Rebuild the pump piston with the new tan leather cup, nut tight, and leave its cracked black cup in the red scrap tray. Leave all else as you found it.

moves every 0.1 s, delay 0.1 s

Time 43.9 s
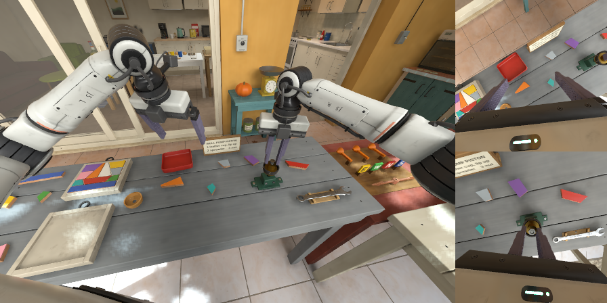C542 R540597346499600499599500484027e584540286 L464575351507594533598500479128e399549304 E513542

R500500500500552499500
R500500500500552500500
R500500500500552500500
R500500500500552500500
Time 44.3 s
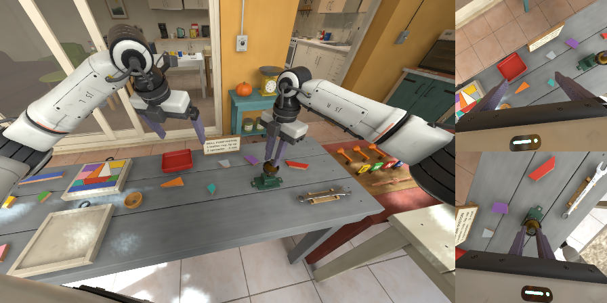C542 R540597346500600500548500412027e584541286 L464575351507594533598500479128e399549304 E513542

R500500500500548500500
R500500500500530500500
hold
R500500500500501500500
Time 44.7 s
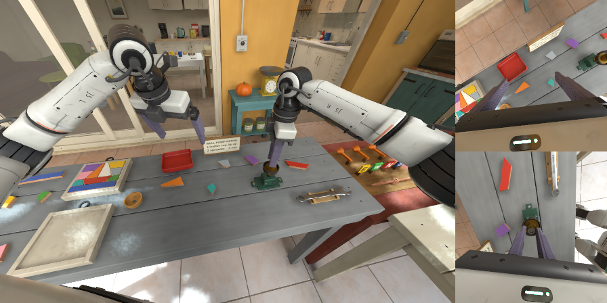C542 R540597346500600500484500401027e584541286 L464575351507594533598500479128e399549304 E513542

R500500500500500500483
hold
hold
hold
